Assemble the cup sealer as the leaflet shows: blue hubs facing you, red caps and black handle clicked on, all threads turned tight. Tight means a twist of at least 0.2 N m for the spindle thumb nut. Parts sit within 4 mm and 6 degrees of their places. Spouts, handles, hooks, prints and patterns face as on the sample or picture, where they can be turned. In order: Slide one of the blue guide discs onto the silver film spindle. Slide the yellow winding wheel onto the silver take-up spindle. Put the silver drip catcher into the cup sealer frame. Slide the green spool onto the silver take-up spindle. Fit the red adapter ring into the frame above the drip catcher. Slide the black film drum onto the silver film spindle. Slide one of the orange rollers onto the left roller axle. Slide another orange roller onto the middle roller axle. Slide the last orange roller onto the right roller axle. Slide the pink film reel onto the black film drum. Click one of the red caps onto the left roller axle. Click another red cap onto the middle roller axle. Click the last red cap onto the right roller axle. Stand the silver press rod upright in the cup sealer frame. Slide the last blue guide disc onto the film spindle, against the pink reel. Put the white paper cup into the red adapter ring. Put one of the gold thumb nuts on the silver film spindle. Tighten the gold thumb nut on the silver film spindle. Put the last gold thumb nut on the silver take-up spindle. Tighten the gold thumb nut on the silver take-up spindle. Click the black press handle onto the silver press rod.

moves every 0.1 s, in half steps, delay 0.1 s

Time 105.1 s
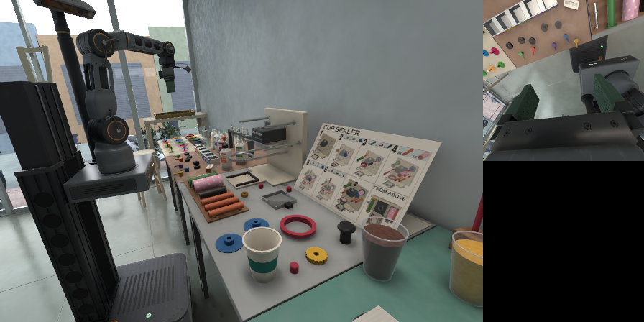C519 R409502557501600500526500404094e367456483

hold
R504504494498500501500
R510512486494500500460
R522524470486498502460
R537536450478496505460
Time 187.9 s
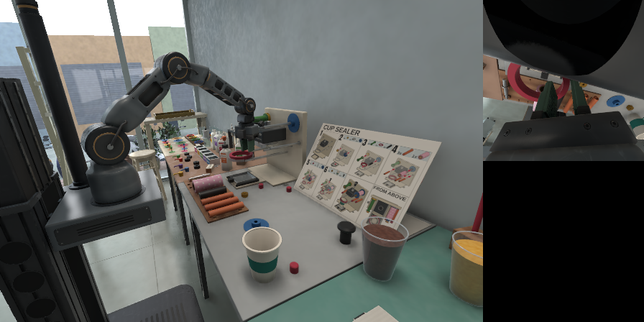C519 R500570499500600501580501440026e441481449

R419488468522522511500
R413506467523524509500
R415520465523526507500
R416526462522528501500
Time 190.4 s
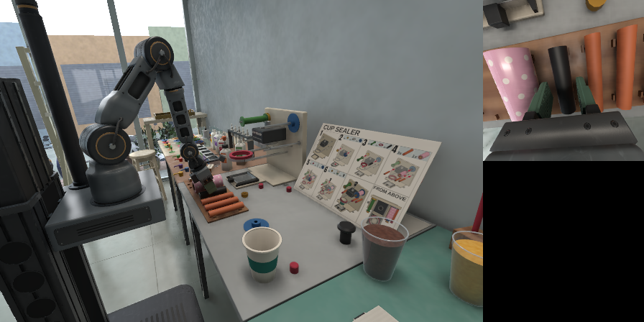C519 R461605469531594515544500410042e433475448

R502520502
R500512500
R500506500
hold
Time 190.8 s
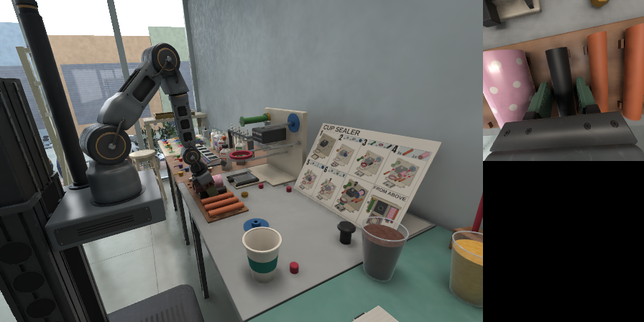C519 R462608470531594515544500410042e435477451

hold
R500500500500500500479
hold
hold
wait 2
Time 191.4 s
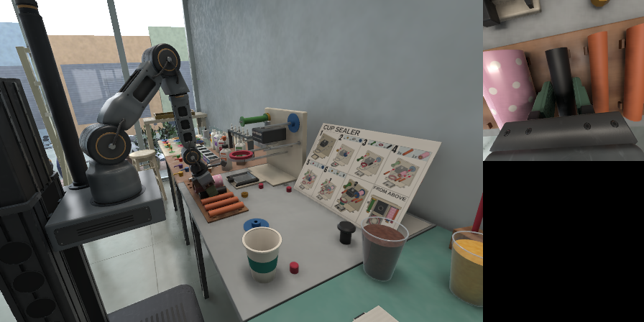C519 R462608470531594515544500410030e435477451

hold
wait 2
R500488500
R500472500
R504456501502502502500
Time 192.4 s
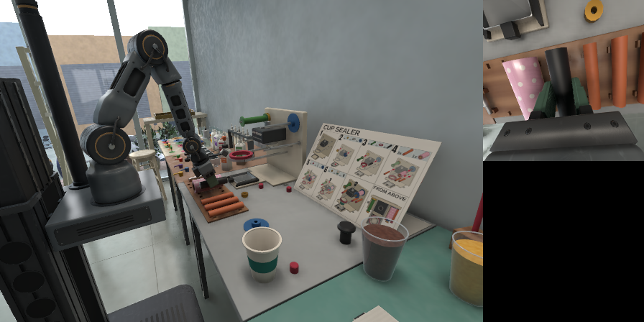C519 R466592471526594520539508408030e427466437

R556410513521514520500
R552406513518510518500
R552404513516504514500
R554406513513496504500
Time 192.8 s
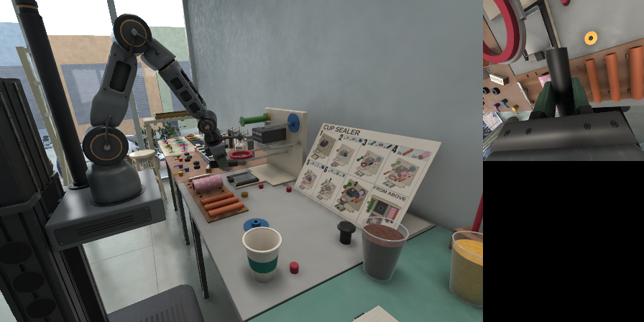C519 R478571473515594531529526408030e422461427

R556408511507490495500
R558414509502488488500
R556426509498490484500
R552444511498492486500
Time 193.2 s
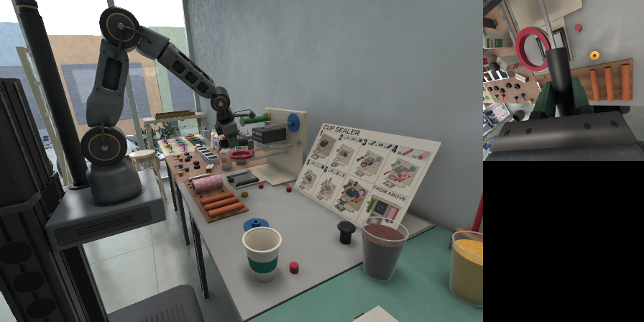C519 R491552475517592536536528411030e419459424

R544462512499494490500
R532480510
R519492508
R509498505
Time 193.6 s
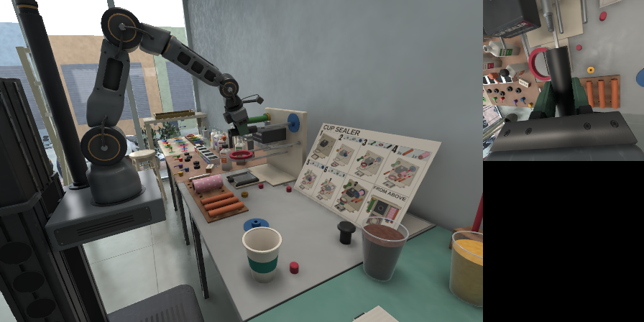C519 R499545478521591536541525412030e421460425

hold
R500498500
hold
hold
R500500500
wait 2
R506500503
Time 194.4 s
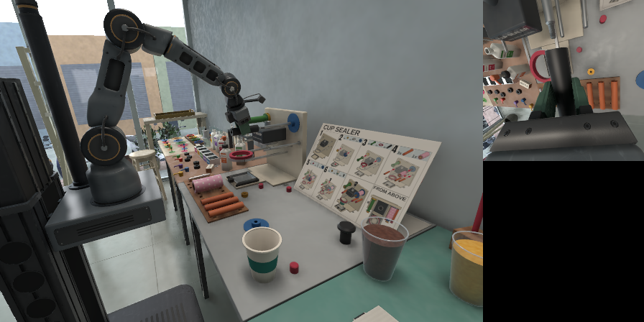C519 R500544478521591536541525412030e422460425

R515500506
R517500508
R517500508
R517500508
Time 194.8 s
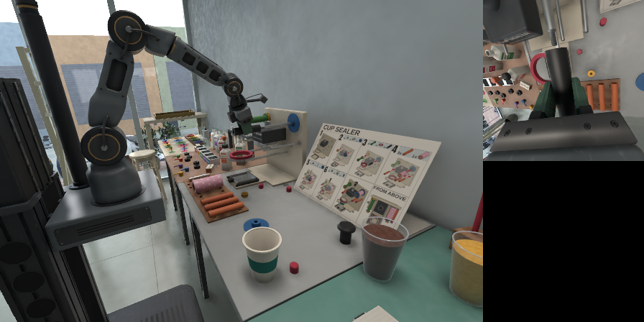C519 R503545480521591536541525412030e425462426

R517500506
R517500506
R517498508
R524500511
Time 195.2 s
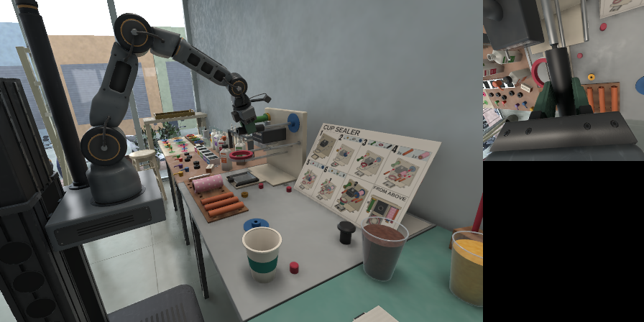C519 R506545481521591536541525412030e428463428

R532498516
R547500520
R560500527
R566500530
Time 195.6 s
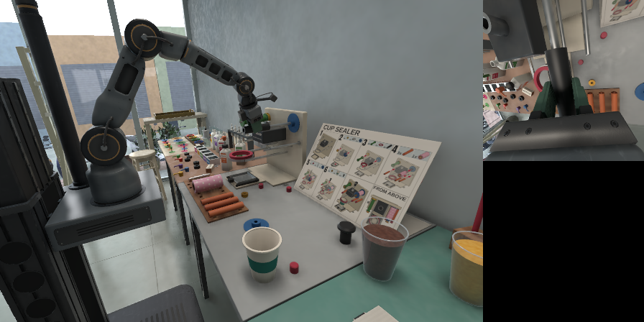C519 R515545485521591536541525412030e436468432

R566500530
R564500528
R560498527502500498500
R549498522
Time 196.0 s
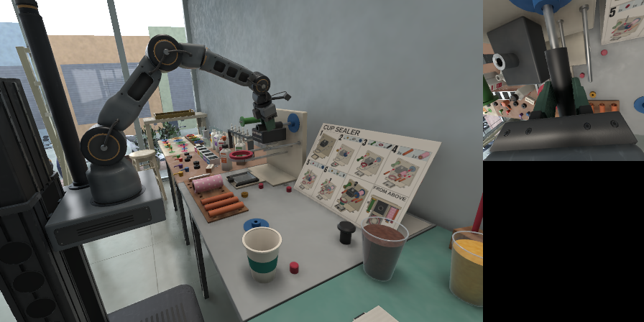C519 R529545492521591536541525412030e447478437

R536498515
R524500511
R515500506
R506498503
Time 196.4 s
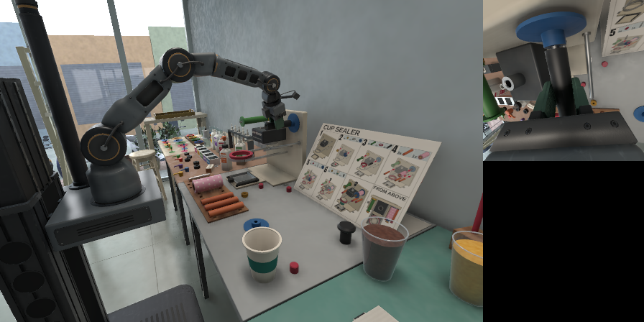C519 R536545495521591536541525412030e451484439

hold
hold
R502500502500500500511
hold
hold
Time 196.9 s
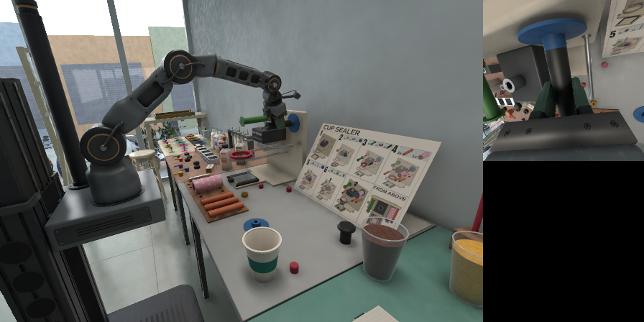C519 R537545495521591536541525412031e451484439

hold
hold
hold
hold
R497490494
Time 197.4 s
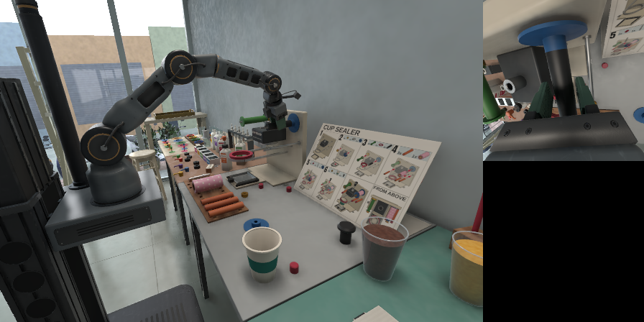C519 R537545495521591536541525412041e451484439

R495478491
R492466483
R489462475496500502494
R478470452492498513500
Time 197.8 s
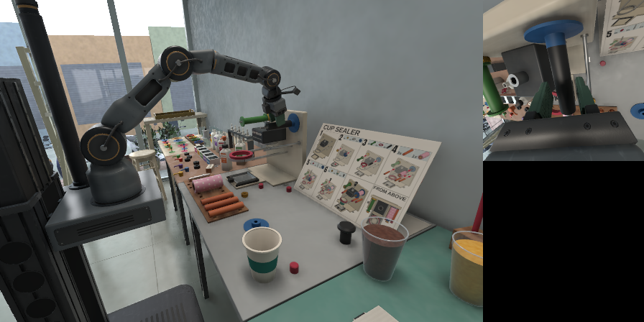C519 R535538491521591535540525412041e449481437

R469486433487496522500
R468504423482494529500
R468518423480494531500
R469534429480494531500
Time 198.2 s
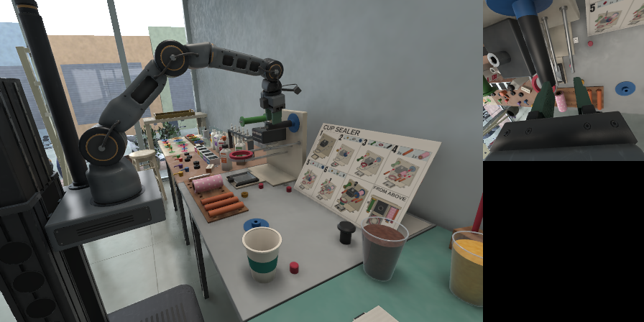C519 R528538476502597524539521410035e449479432

R469544435478494531500
R470554441478496533500
R471564449478496533500
R468570454480496531500
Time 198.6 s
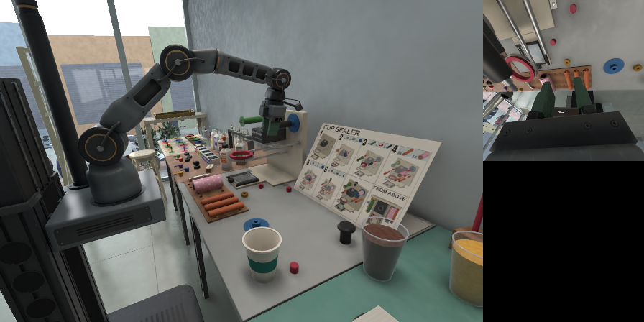C519 R522550463477597507538516409035e454484431

R467572460480496531500
R463572462480496531500
R461570465480494531500
R459566467480494531500
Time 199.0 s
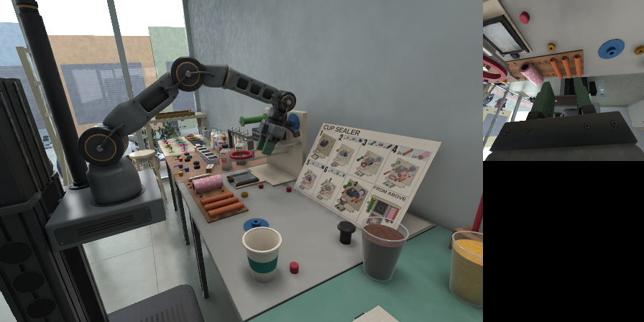C519 R514565454456589492538511408035e460492432

R457564467480496531500
R456560469480496531500
R456554469480494531500
R456552469480494531500
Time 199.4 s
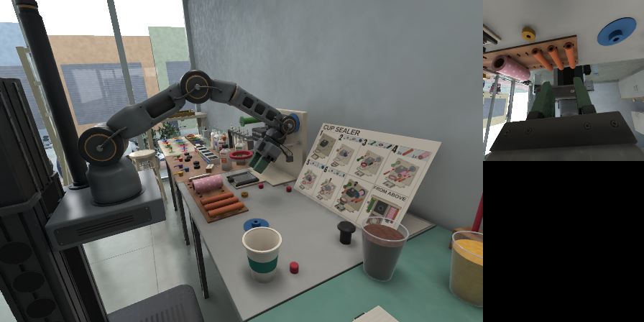C519 R504579447437574477539505408035e465502434

R454552470480494531500
R454548472482494529500
R458546475483496524500
R465542478486496520500
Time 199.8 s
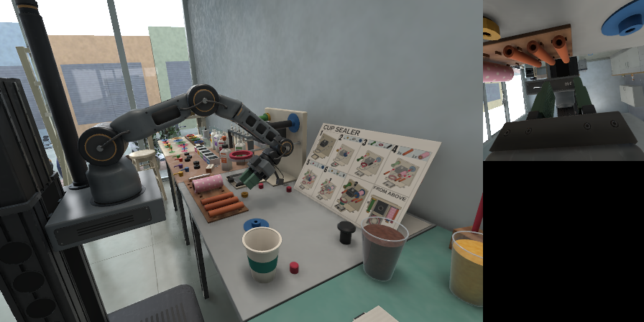C519 R494590441424555465542501409035e468511436

R471538482490496513500
R480526488495498507500
R489516495499500504500
R496508499
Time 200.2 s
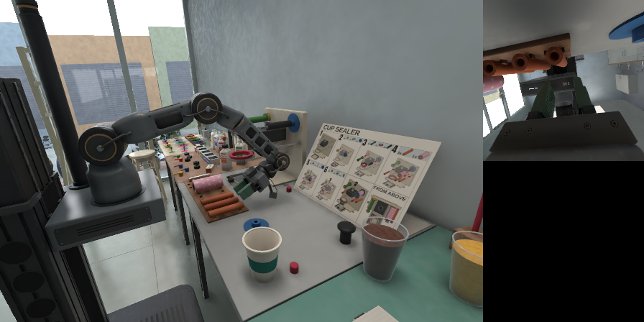C519 R490595438421548461543499410035e469515436

hold
hold
R500500500
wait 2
R494510501
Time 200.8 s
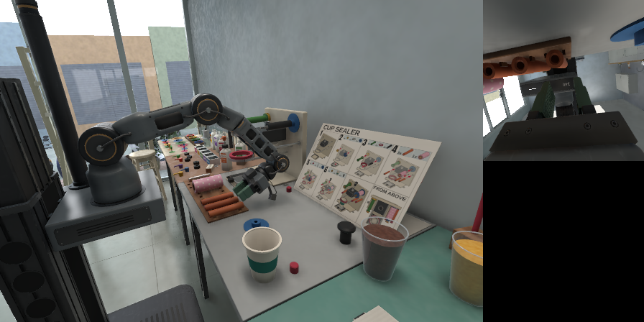C519 R490596438421547462543500410035e469516436

R490522499
R485532496
R483536494
R487530494
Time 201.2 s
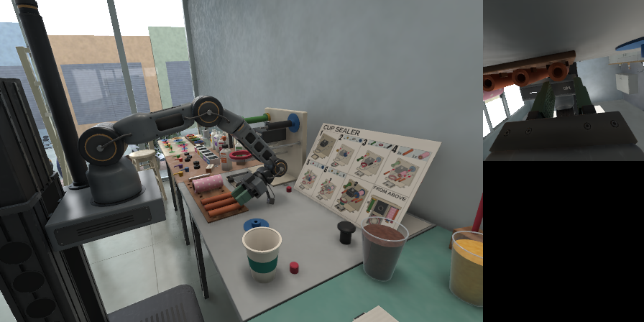C519 R487603437421547462543500410035e470519437

R491520495
R496510499
hold
hold
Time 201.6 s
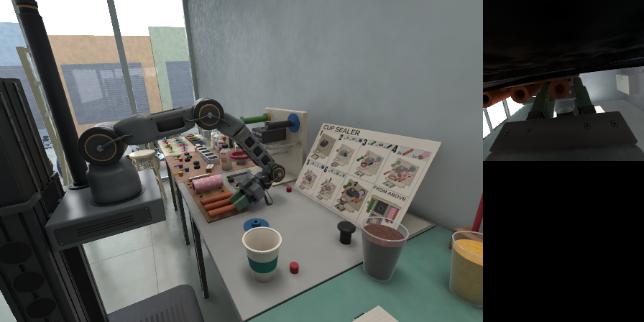C519 R485605437421547462543500410035e470520437

R500500500500500500479
hold
hold
hold
hold
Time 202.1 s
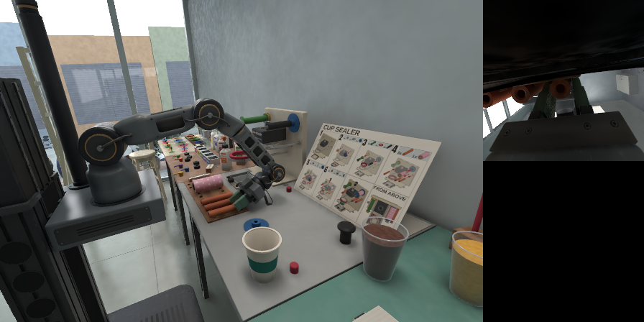C519 R485605437421547462543500410031e470520437

hold
R500498500500500500510
R500500500500500500514
hold
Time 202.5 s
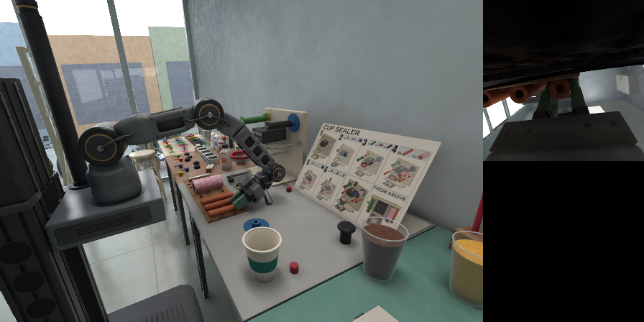C519 R485605437421547462543500410023e470520437

hold
hold
hold
R498500498
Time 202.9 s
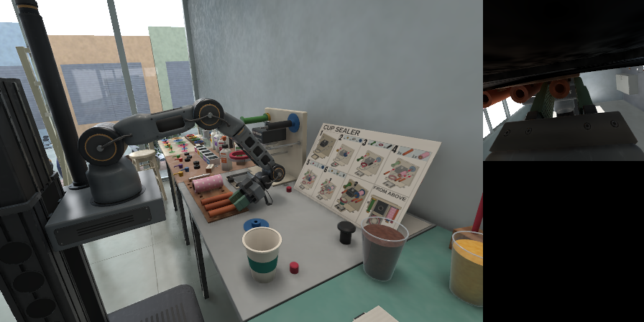C519 R485605437421547462543500410037e470520437

R494500497
R491500495
R491502495
R494502497
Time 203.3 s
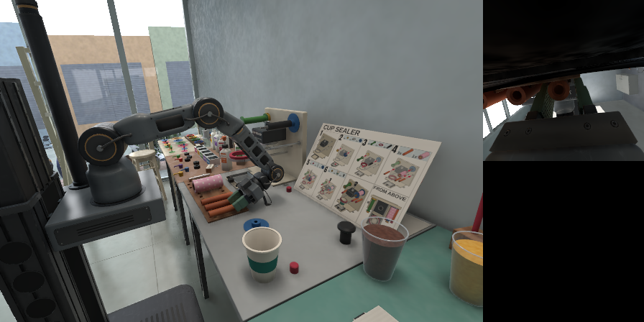C519 R484606436421547462543500410037e470519436

hold
hold
R500500500500500500477
hold
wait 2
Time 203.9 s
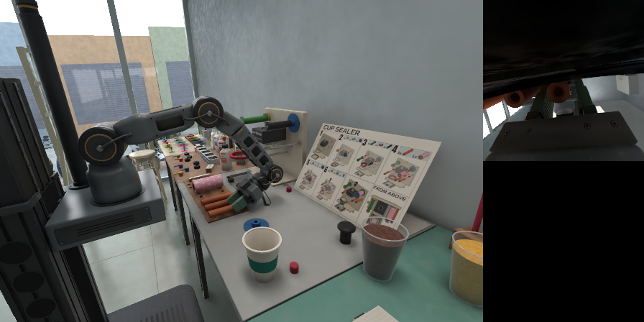C519 R483606436421547462543500410034e470518436

hold
hold
hold
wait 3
R500488500
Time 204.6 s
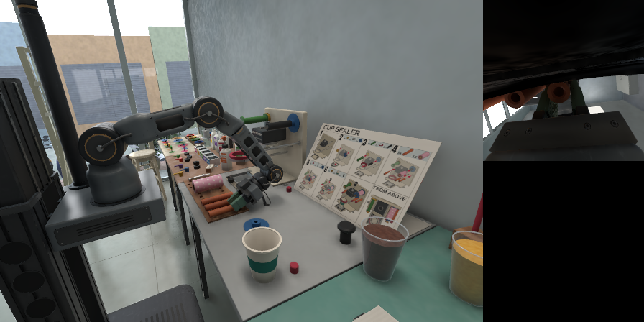C519 R483606436421547462543500410023e470518436

R500476498500498498500
R500464500500494498500
R498460500498488496500
R496468502497478494500
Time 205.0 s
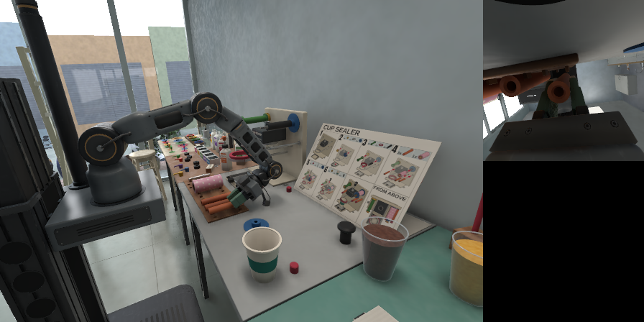C519 R483600436423548459546499411023e468512437

R494478503497468492500
R496486502497464490500
R499488504497464490500
R501490506499464492500
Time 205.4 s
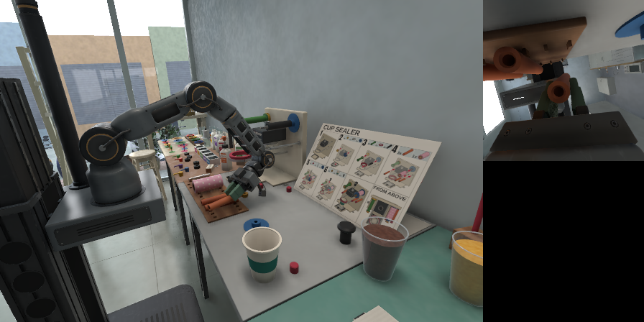C519 R483595436438552441566493425023e462504443

R501490506499464492500
R503490508499464492500
R503490510499464492500
R504490512499464494500
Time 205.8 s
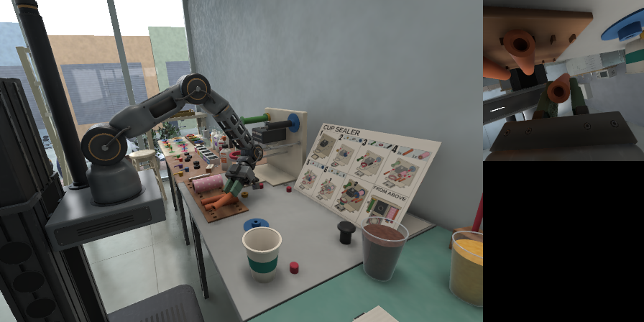C519 R483593438460554426583488446023e457499448

R506490513501462494500
R506490515501462494500
R506488515499464496500
R506486517499464496500
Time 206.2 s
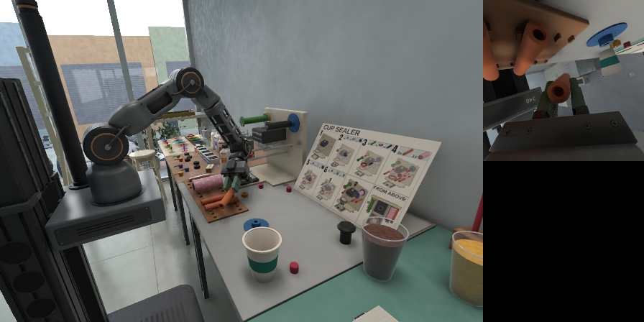C519 R484591441485556418595484472023e451494452

R505486520501464496500
R505484524501464496500
R505482526501462496500
R506482528501462496500
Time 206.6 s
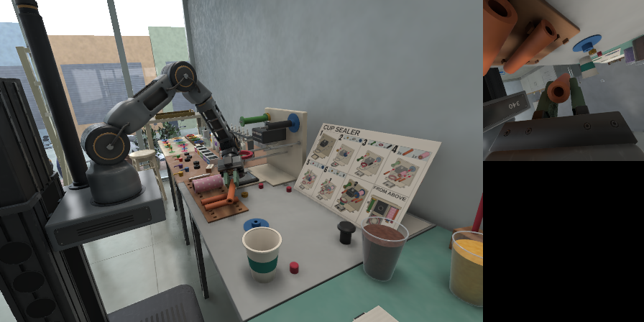C519 R486588446510556418598481499023e444488455

R504480528501464496500
R504480530499464496500
R504478534499464496500
R503476536499462496500
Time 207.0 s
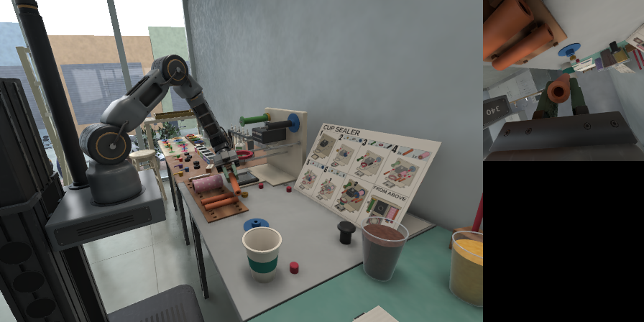C519 R486583453534556425594478527023e437483456

R501476536499462496500
R501476538499464496500
R501474540499464496500
R500474544499462494500
